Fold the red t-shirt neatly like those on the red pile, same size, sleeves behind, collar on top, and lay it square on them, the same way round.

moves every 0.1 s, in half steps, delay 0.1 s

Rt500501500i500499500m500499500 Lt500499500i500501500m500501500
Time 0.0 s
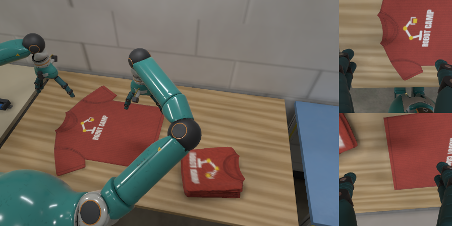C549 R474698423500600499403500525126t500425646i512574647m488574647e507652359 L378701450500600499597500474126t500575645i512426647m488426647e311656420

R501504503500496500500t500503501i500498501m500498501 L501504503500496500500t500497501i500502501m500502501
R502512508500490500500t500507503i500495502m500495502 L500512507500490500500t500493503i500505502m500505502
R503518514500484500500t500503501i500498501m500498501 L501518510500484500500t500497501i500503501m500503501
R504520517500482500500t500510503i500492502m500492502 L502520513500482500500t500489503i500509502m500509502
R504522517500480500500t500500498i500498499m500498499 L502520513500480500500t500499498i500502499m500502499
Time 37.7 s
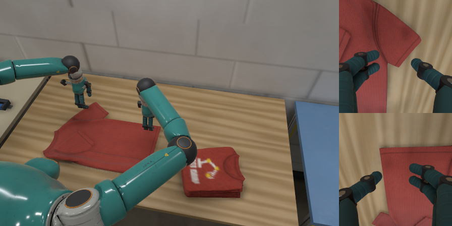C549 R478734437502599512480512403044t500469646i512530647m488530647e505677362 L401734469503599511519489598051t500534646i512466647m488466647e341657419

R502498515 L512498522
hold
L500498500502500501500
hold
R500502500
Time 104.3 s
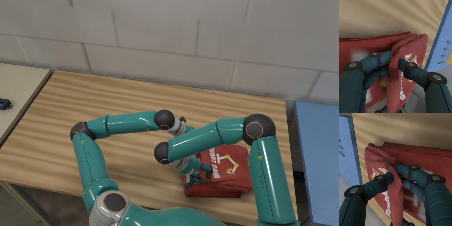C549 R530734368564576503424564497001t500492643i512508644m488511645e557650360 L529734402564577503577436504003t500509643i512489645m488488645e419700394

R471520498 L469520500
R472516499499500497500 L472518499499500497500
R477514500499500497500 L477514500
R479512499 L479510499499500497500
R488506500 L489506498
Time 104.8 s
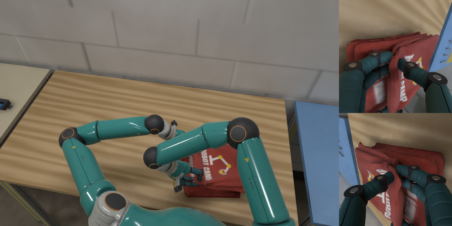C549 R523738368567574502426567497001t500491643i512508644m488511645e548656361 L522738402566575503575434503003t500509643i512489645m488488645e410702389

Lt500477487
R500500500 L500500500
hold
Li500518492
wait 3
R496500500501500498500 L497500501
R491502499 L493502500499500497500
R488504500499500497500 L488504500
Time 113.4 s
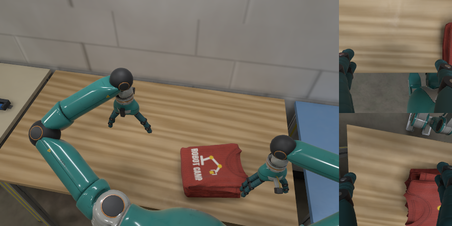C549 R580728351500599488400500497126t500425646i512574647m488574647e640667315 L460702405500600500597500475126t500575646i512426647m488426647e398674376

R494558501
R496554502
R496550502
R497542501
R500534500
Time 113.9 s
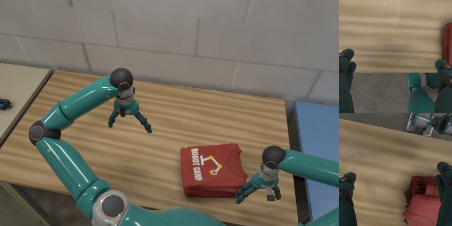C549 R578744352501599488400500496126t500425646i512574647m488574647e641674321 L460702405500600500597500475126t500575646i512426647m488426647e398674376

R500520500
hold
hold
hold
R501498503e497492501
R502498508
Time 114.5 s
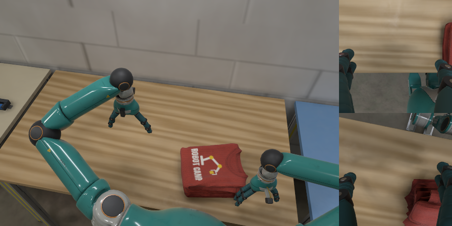C549 R578746352500599488400500496126t500425646i512574647m488574647e641675321 L460702405500600500597500475126t500575646i512426647m488426647e398674376

R503498511
R501498510
R500498512
R500500512
R500500512
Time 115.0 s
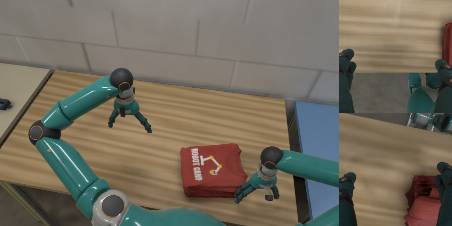C549 R578746354500599488400500496126t500425646i512574647m488574647e640674322 L460702405500600500597500475126t500575646i512426647m488426647e398674376

R500500512
R498500511
R500500512
R500500512
R500500512
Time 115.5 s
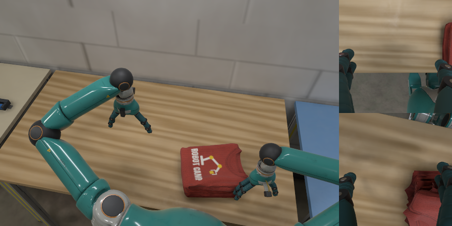C549 R578746357500599488400500496126t500425646i512574647m488574647e639674325 L460702405500600500597500475126t500575646i512426647m488426647e398674376

R499500509
R499500506
hold
hold
R502498485
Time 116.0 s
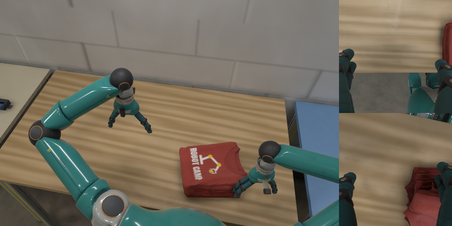C549 R578746359500599488400500496126t500425646i512574647m488574647e639674326 L460702405500600500597500475126t500575646i512426647m488426647e398674376

R504496472
R505488470
R502478478
R501462484
R502448489
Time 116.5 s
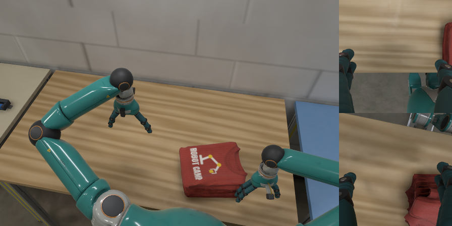C549 R579743354500599488400500496126t500425646i512574647m488574647e640673321 L460702405500600500597500475126t500575646i512426647m488426647e398674376

R508442495500500500500
R513442498503502499500
R519442500504504500500
R522440502504504500500e503480464
R523438505504504500500
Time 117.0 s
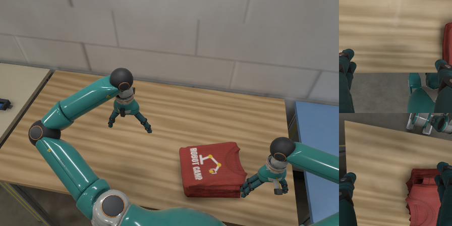C549 R581728352500600490400500497126t500425646i512574647m488574647e641669314 L460702405500600500597500475126t500575646i512426647m488426647e398674376

R522438507506504499500
R518438509506504499500
R510438511503504499500
R505440510503504499500
R503444511504502498500
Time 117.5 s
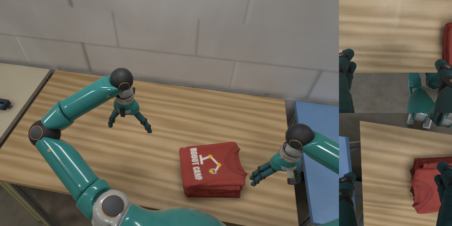C549 R586711354500600495400500501126t500425646i512574647m488574647e641665309 L460702405500600500597500475126t500575646i512426647m488426647e398674376

R503446511504502500500
R503450511504502500500
R503454511503502499500
R502458508503502499500
R502462508503502499500e491482504
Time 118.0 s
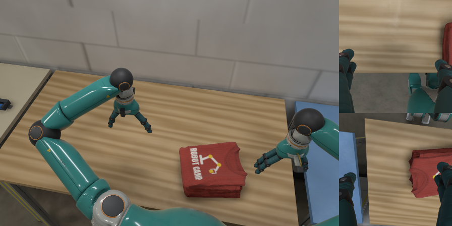C549 R587696357500600499400500503126t500425646i512574647m488574647e639661311 L460702405500600500597500475126t500575646i512426647m488426647e398674376

R502468508
R501482503
hold
hold
hold
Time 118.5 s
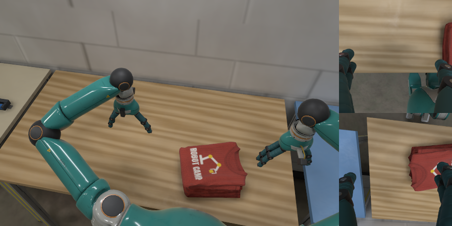C549 R588690359500600500400500504126t500425646i512574647m488574647e638659312 L460702405500600500597500475126t500575646i512426647m488426647e398674376

hold
hold
hold
hold
hold
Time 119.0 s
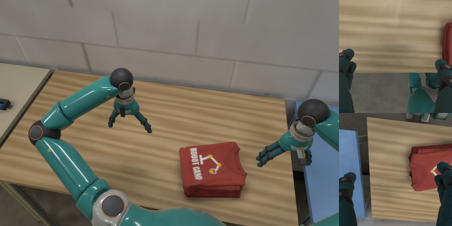C549 R588690359500600500400500504126t500425646i512574647m488574647e638659312 L460702405500600500597500475126t500575646i512426647m488426647e398674376

hold
hold
hold
hold
hold
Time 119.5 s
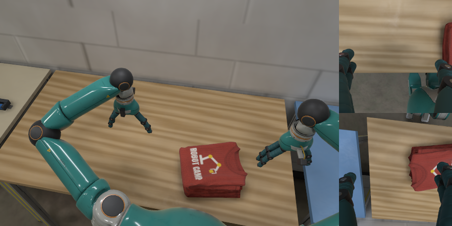C549 R588690359500600500400500504126t500425646i512574647m488574647e638659312 L460702405500600500597500475126t500575646i512426647m488426647e398674376

done
